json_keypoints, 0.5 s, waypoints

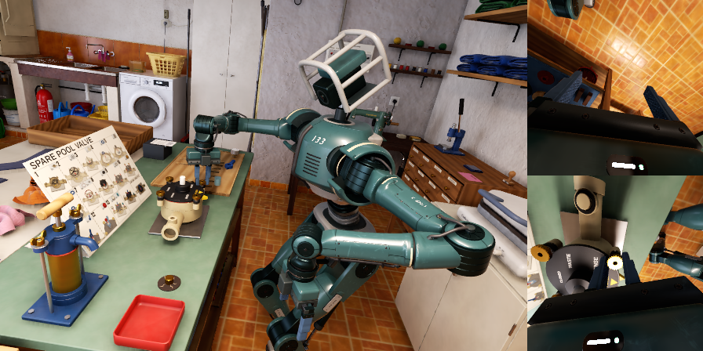R 445 -140 953, 0 0 -100, -99 -11 0, 25. L 281 403 853, 0 0 -100, 0 100 0, 110. Base. Camera 571 916 1437, -29 -88 -38, -96 27 12
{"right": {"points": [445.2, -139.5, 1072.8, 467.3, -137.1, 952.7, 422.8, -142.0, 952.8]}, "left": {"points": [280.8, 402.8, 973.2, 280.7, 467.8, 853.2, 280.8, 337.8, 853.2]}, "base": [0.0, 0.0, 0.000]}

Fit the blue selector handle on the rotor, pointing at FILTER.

{"right": {"points": [445.5, -140.0, 1072.6, 472.1, -137.0, 952.5, 417.6, -142.8, 952.8]}, "left": {"points": [280.5, 402.6, 973.5, 280.4, 467.6, 853.5, 280.5, 337.6, 853.6]}, "base": [-0.1, -0.1, 0.000]}
